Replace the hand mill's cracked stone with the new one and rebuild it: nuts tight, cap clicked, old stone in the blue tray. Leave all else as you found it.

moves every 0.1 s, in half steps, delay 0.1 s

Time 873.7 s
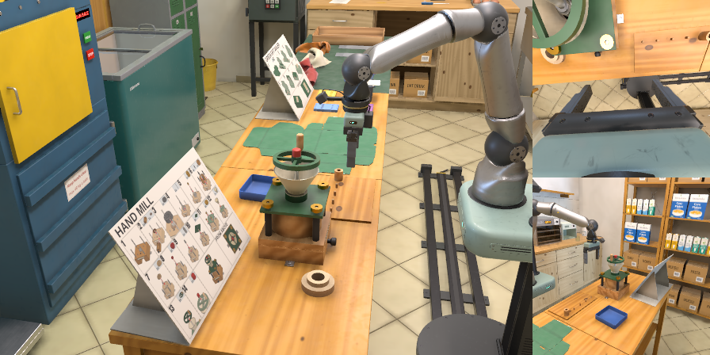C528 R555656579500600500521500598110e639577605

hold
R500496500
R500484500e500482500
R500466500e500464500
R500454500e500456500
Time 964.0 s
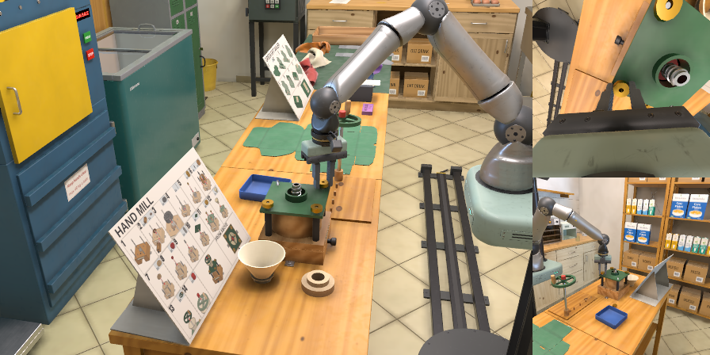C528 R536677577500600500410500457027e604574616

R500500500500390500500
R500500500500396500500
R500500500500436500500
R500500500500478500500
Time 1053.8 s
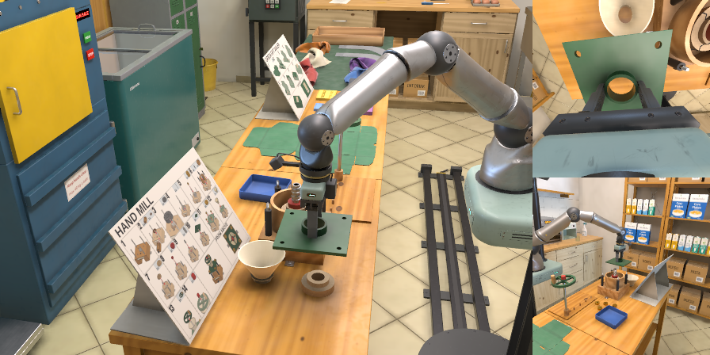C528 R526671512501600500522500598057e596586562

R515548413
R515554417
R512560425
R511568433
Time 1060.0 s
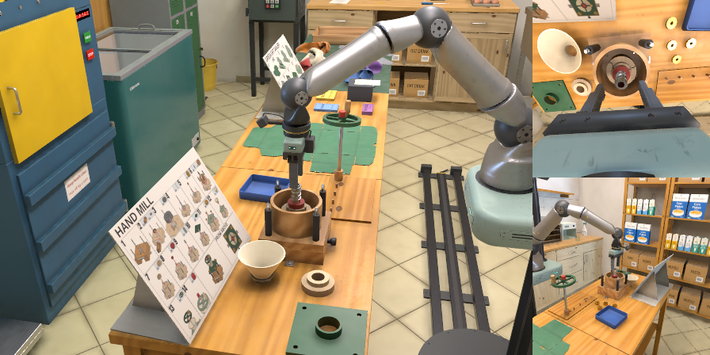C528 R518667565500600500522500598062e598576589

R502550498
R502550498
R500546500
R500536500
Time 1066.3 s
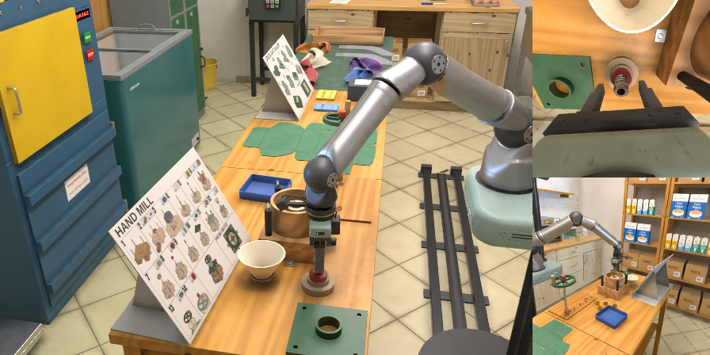C528 R529695518500600499508501600062e591591565

R496422518
R492422537500504500500
R486430559500506500503
R480442576502506500500
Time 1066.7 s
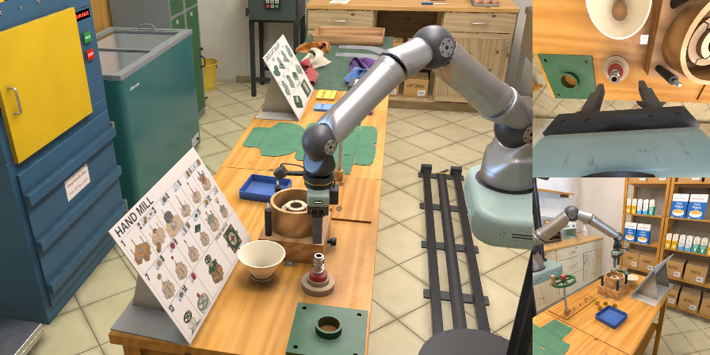C528 R528677524500600499510501600063e596583569

R479454586500508498500
R478462592500510498500
R476472596500508500504
R476484596500508500500
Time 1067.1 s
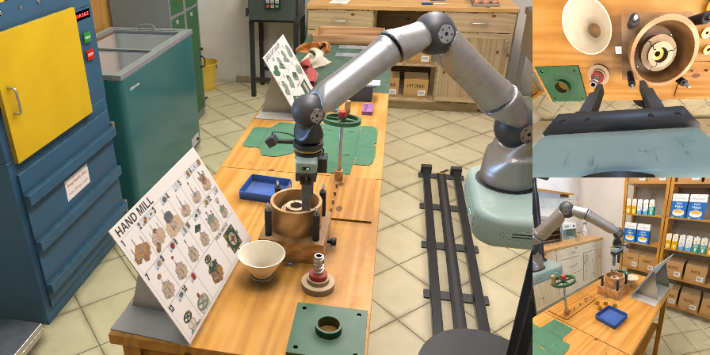C528 R523668544500600500516500599069e599577579

R478498590500508500500
R482510576502508500500
R486522553
R491532529500502500500
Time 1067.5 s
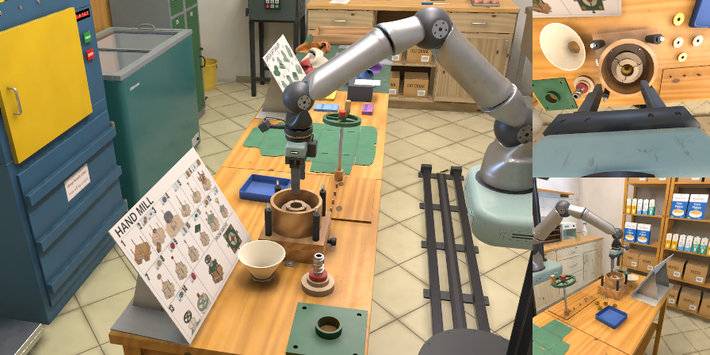C528 R518668562500600500521500598069e599576587

R497526514
R499512506
hold
hold
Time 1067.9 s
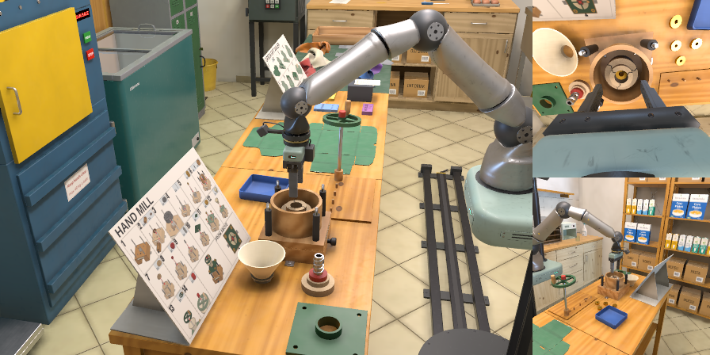C528 R517672565500600500522500598069e597577589

hold
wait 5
R500520500
R502540498
R500550498e483518504
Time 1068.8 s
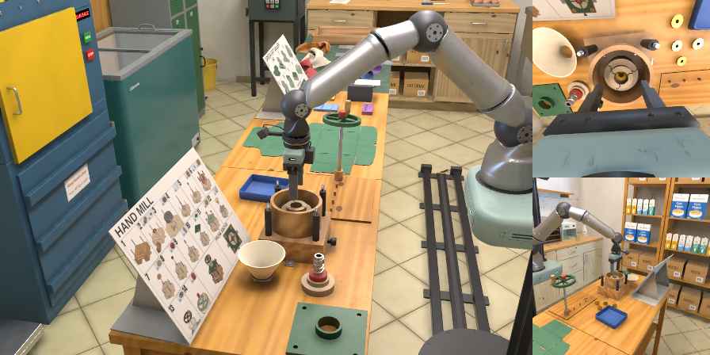C528 R518675565500600500522500598069e596578589

R500550500
R500542502
R500528500
R502514500
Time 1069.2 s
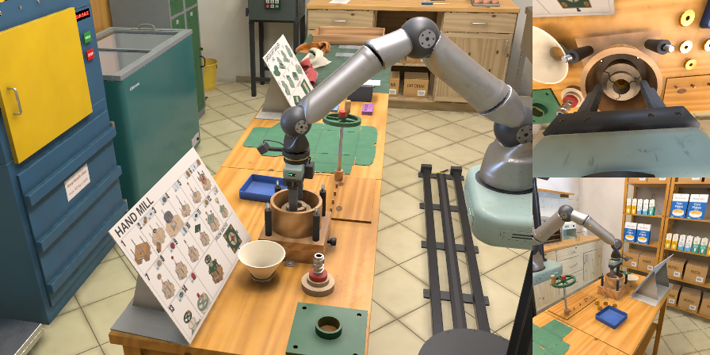C528 R518685565500600500522500598069e593582589

R500504500
hold
R500500500500500500460
R500500500500500500460
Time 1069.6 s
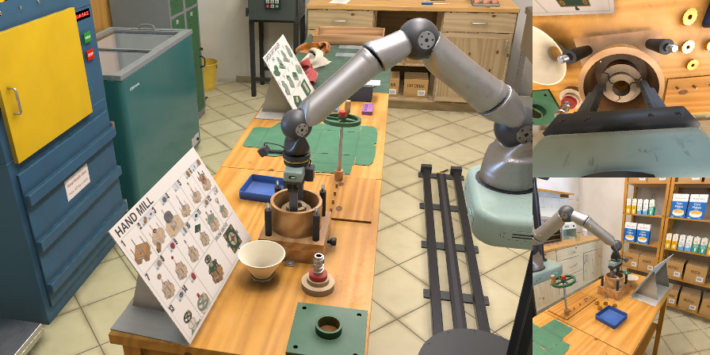C528 R518686565500600500522500598066e592582589

R500500500500500500460
R500500500500500500490
R500500500500500500490
R500500500500500500490
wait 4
R500480500
R500458500
R500438500
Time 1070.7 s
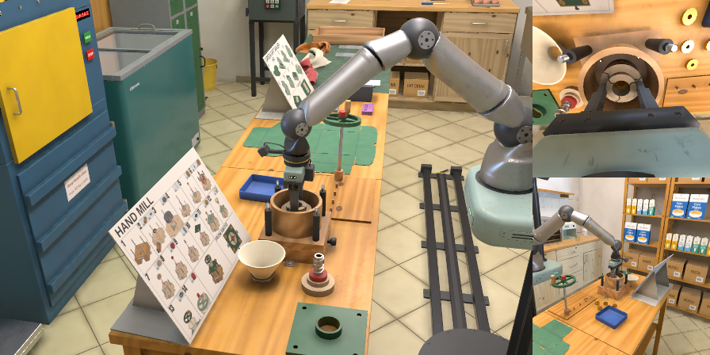C528 R518685565500600500522500598053e593582589

R500432502
R497438512500502500500
R493450525
R484462551500504500500
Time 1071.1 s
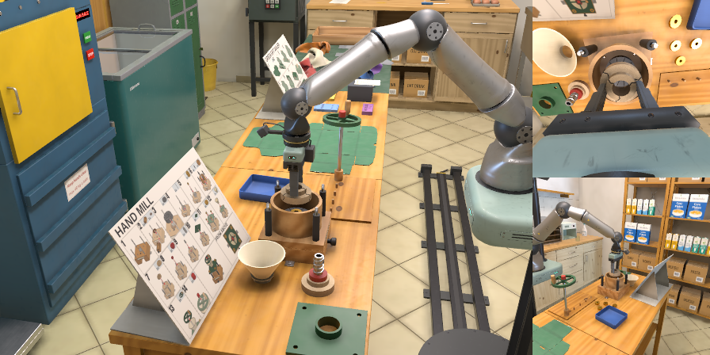C528 R517671566500600500522500597053e597577590

R478472572500506500500
R472484588500508500500
R472496596500508500500
R471504597500508500500
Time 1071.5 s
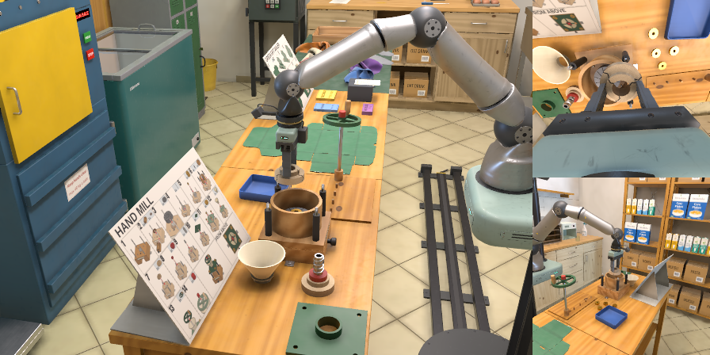C528 R513665580500600500527500596053e597577595

R471508597500508500500
R472514596500508500500
R472520596500508500500
R472526596500508500500
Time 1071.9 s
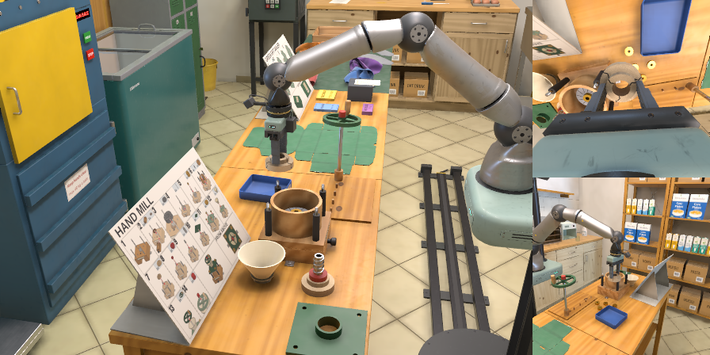C528 R506667602500600499532500595053e593583604

R472530594502508500500
R472538590502508500500
R475546586500506500500
R478556578500506502500
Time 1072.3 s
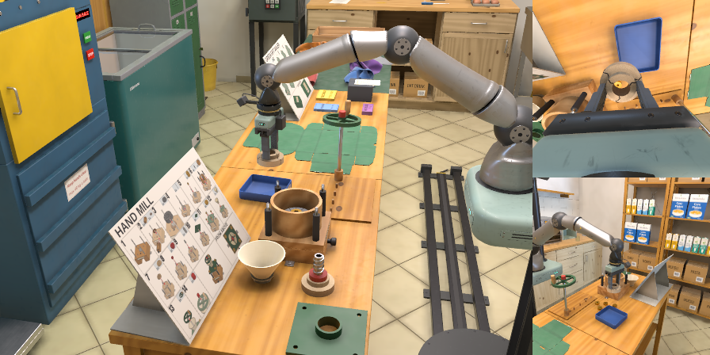C528 R500674622501600500538500592053e587593612

R481564566500506502500
R485568545
R491570525500502500500
R497556510
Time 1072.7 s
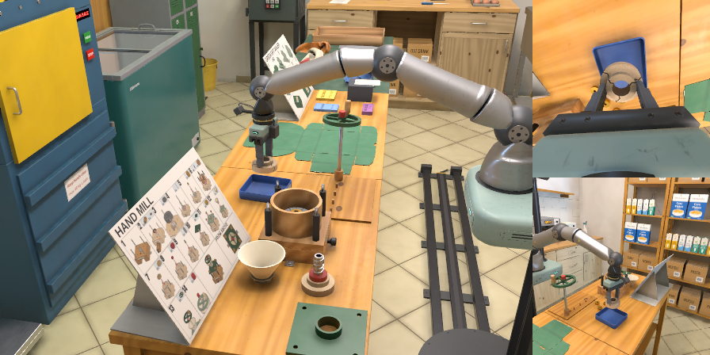C528 R496688637500600499541501591053e581607619

R500536504
R500516502
R500504500
hold
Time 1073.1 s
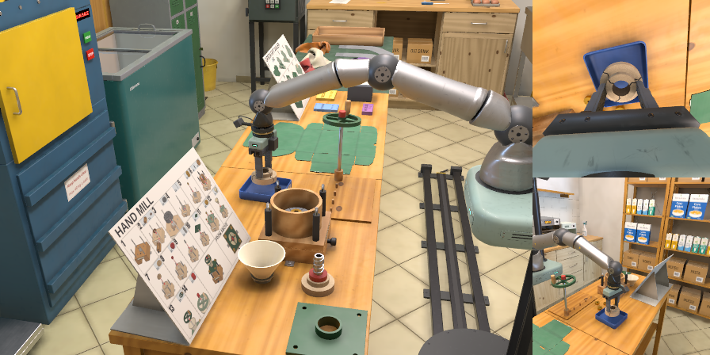C528 R495697638500600499542501591053e580612620

hold
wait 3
R505514494
R509528489
R507538491
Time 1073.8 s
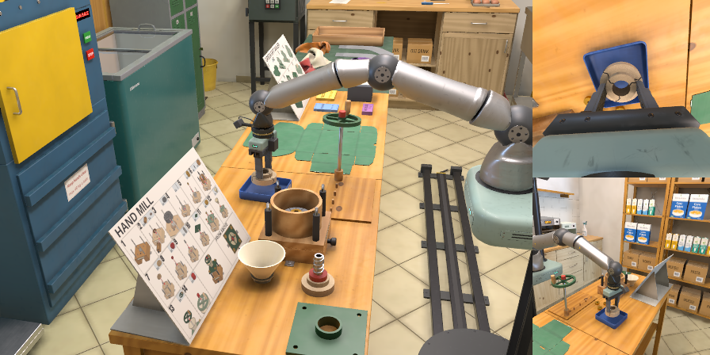C528 R496699638500600499542501591053e580612620

R502538496
R502532500
R500520500
R500508500
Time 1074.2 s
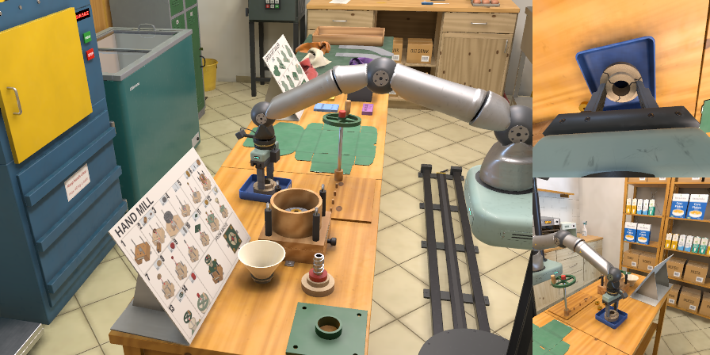C528 R497707637500600499542501591053e579615620

hold
hold
R500500500500500500517
hold
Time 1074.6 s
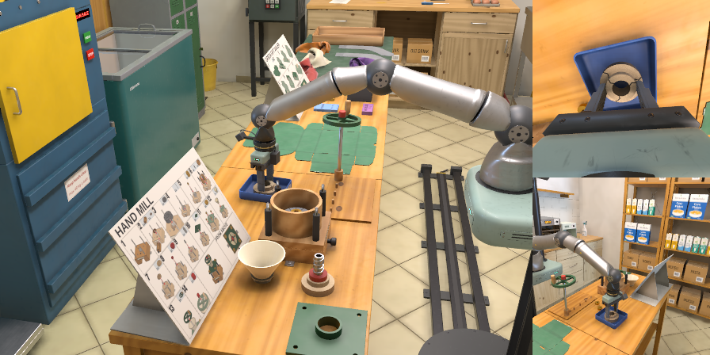C528 R497708637500600499542500591053e579615620

hold
hold
R500490500
R500470500
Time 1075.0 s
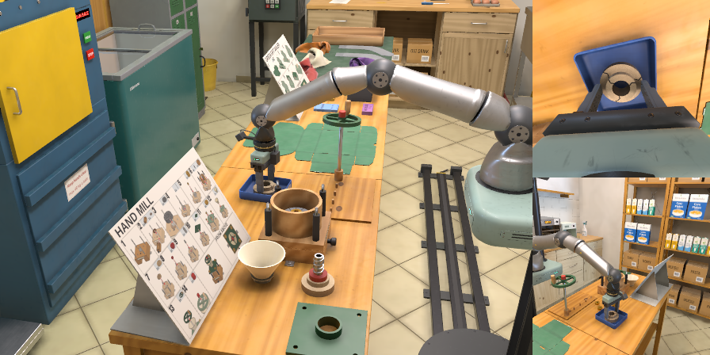C528 R497708637500600499542500591070e579616620

R500448498
R500432498
R503424488e516456498
R507420471500498500500e521446492
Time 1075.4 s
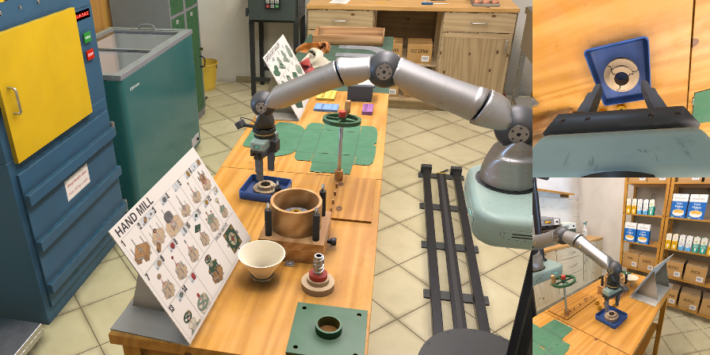C528 R497696636500600500542500591070e580610620

R513424451500496500500
R519432432500494500500
R523442418500492500500
R524450410500492500500
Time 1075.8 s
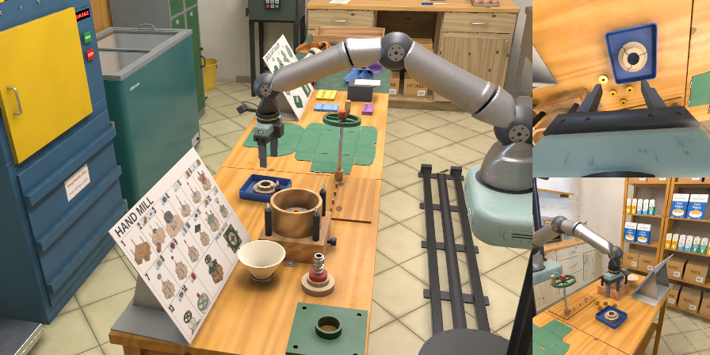C528 R500680624500600500539500592070e585596615

R524460406500492498500
R526468404500492498500
R527474402500492500500
R527476402500490500500
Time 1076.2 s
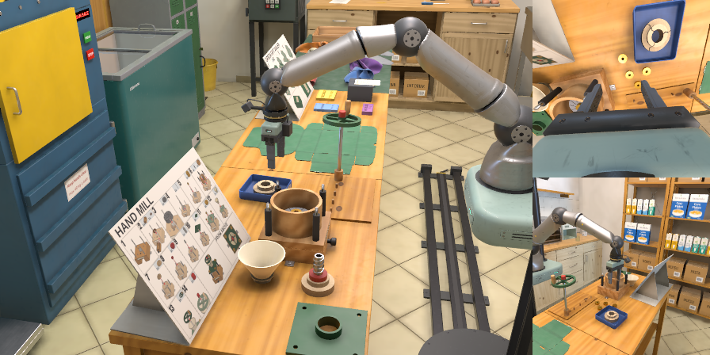C528 R506671603500600500533500594070e591585606

R527480400500490498500
R527484398500492498500
R527488398498492500500
R527492400498492500500
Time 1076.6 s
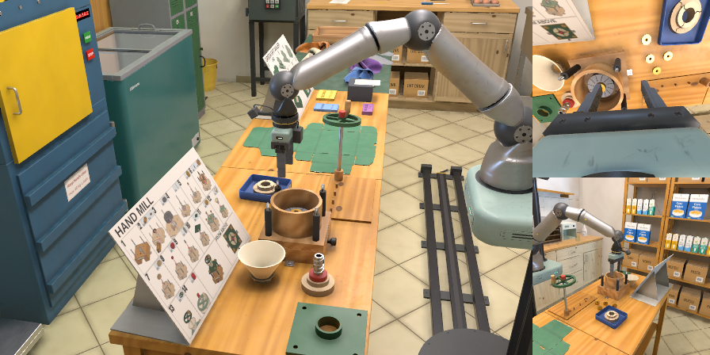C528 R512667581500600500526500596070e595579596

R527494400500492500500
R527498398500490500500
R527502398500490500500
R527506398500492500500
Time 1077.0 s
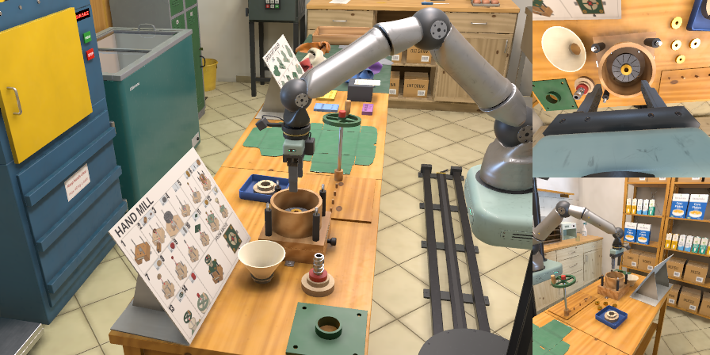C528 R518666559500600500520500598070e598576587

R527512398500492500500
R527520400500490500500
R526530404500490500500
R526538408500492500500
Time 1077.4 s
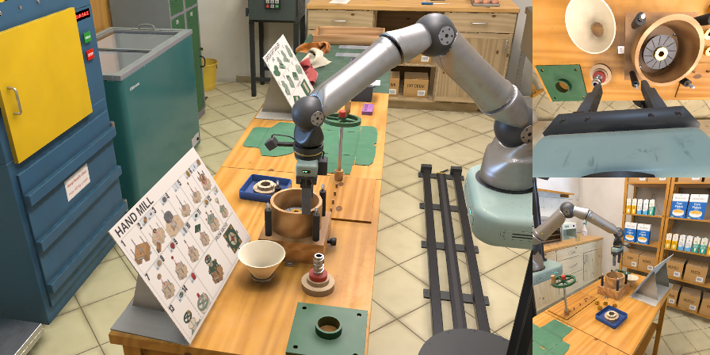C528 R524670536500600500513500599070e598578577

R523550420498494500500
R515564437498496500500
R510566459500496500500e480534478
R507558477
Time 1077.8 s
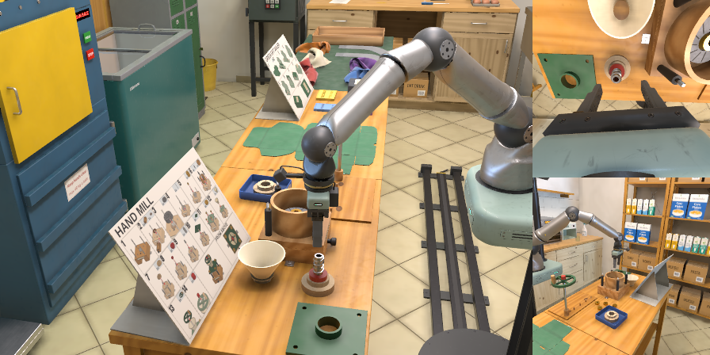C528 R528682520500600500508500600070e596583568

R503540492
R500518498
hold
hold
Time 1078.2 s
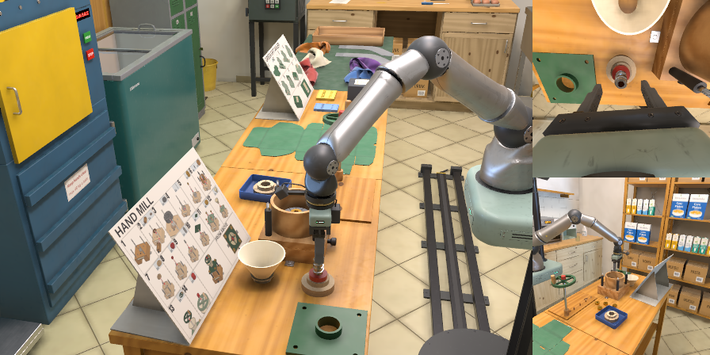C528 R529689518500600500508500600070e593588566

R500500500
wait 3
R500518500
R500538500
R500554500
R500556500
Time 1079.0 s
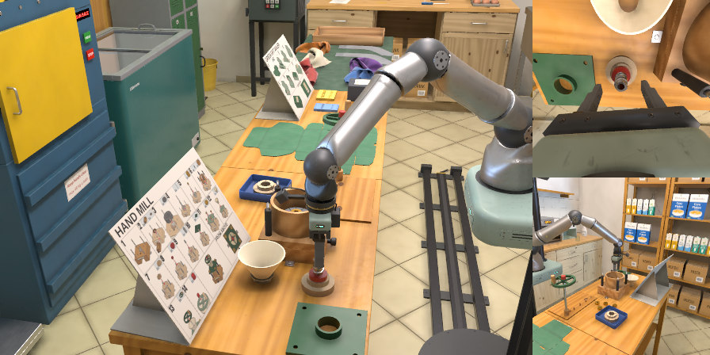C528 R529693518500600500508500600070e592590565

R500558500
R500552500
R500540500
R500526500
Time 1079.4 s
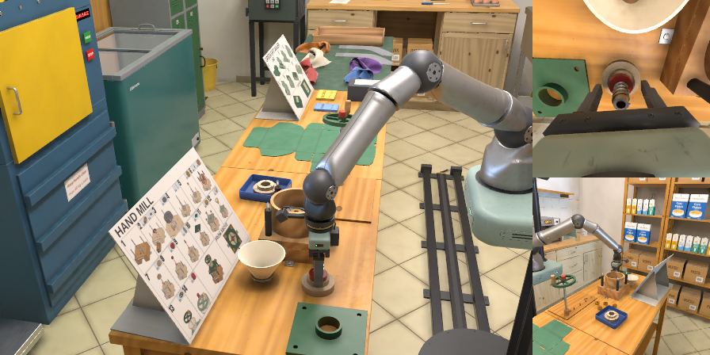C528 R529706518500600500508500600070e589596563

R500512500
hold
hold
R500500498500500500460
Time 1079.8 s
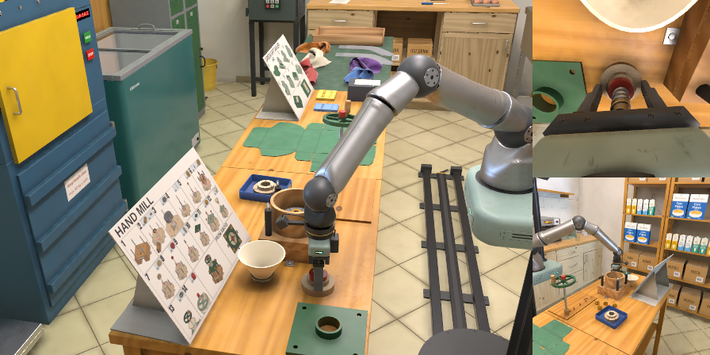C528 R529709518500600500508500600070e588598562

R500500498500500500460
R500500500500500500460
hold
R500500500500500500460
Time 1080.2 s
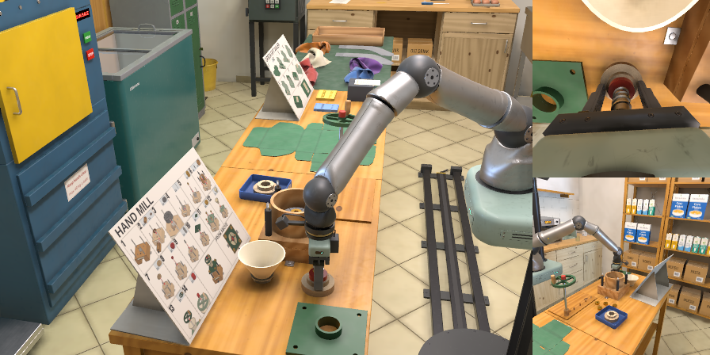C528 R529709518500600500508500600053e588598562

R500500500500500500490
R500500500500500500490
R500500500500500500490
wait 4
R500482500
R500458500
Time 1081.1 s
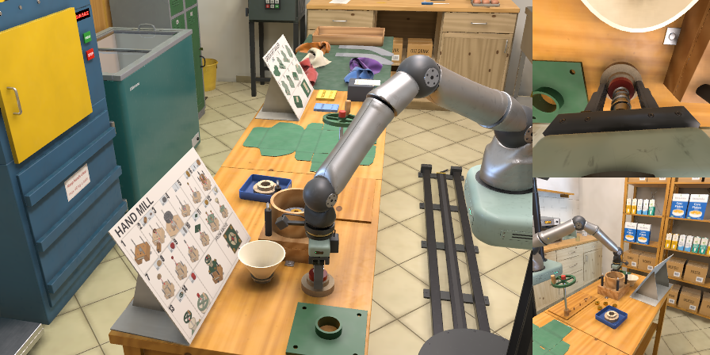C528 R529709518500600500508500600053e588598562

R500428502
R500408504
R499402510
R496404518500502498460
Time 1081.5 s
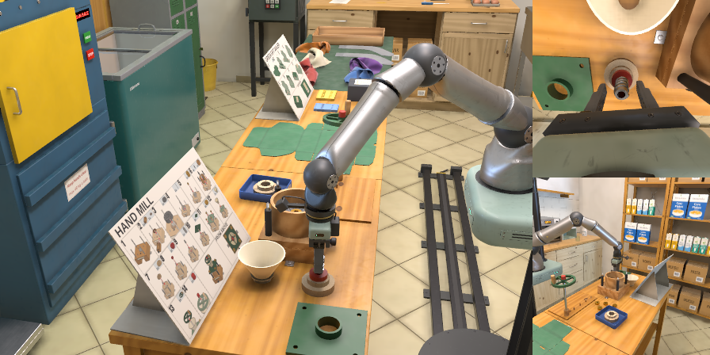C528 R529695519500600500508500600045e592590565

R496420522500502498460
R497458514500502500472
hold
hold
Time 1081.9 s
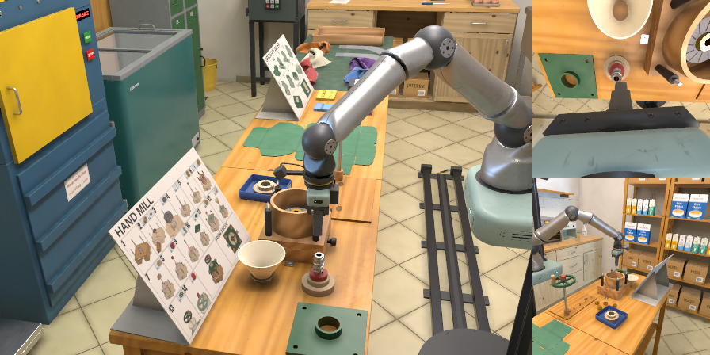C528 R528679522500600500509500600000e596583569

R500498496500500500518
R503498492500500500540
R503508488500500500528
R501520488500500500526
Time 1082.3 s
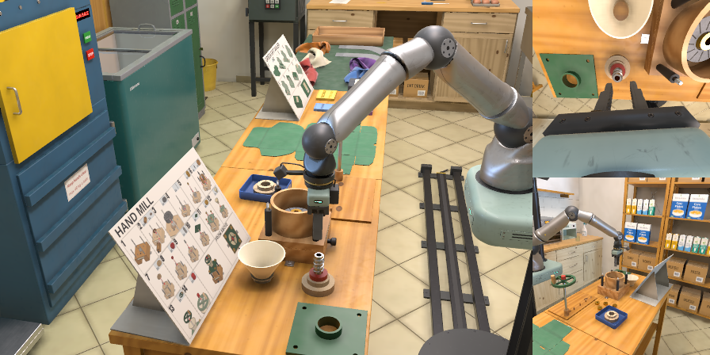C528 R528678521500600500509500600040e596583568

R501532488
R503540490500500500504
R503540494
R500532496
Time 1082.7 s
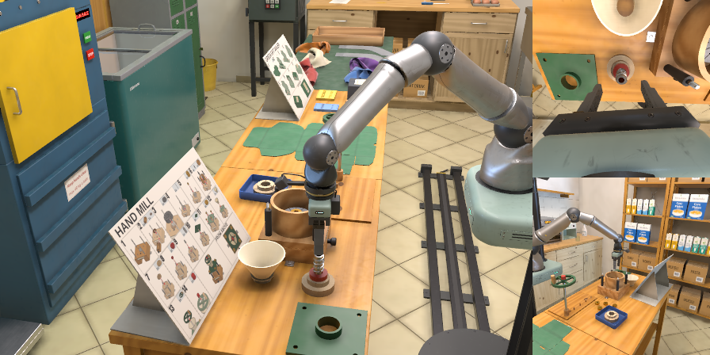C528 R529685519500600500509500600070e595586566

R500518498
hold
hold
hold
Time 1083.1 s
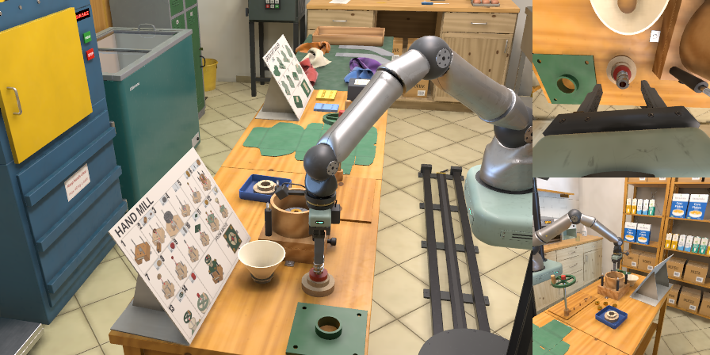C528 R529689518500600500509500600070e593588565

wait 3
R500518500
R500538500
R500554500
R500558500
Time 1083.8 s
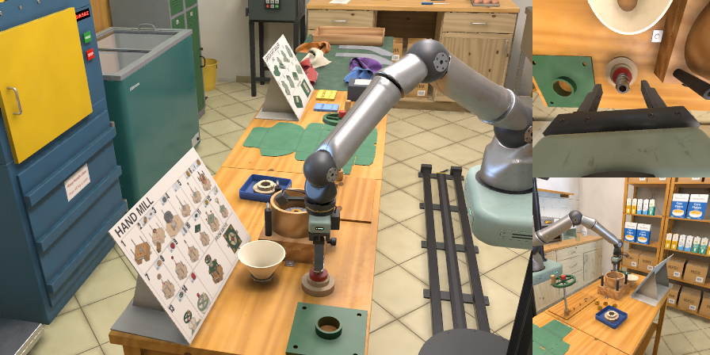C528 R529695518500600500509500600070e592590564

R500556500
R500550500
R500540500
R500526502
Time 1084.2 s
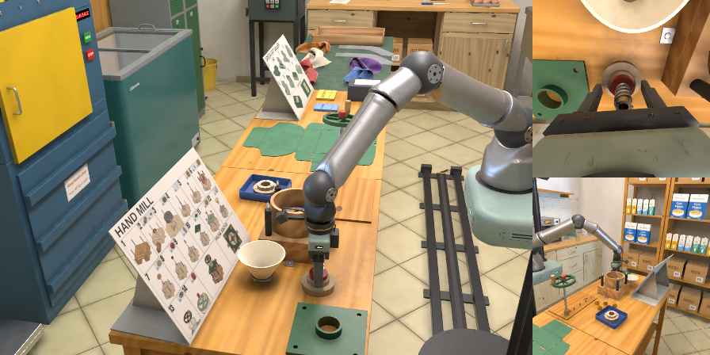C528 R529707518500600500509500600070e589596562

R500512500
R500504500
hold
R500500500500500500460
